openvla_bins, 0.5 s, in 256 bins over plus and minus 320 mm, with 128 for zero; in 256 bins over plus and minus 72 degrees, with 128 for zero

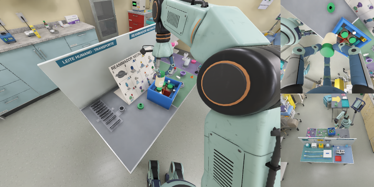R 111 -109 495, 9 78 62, 55 -56 62, 33, tips 0 -25 145, 22 12 145, -21 12 145. Base. Head 5 50. Camera 600, 0 -65 -76

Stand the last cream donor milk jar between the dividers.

157 132 152 126 147 148 33 128 128 128 128 128 128 128 128 128 128 128 128 128 128
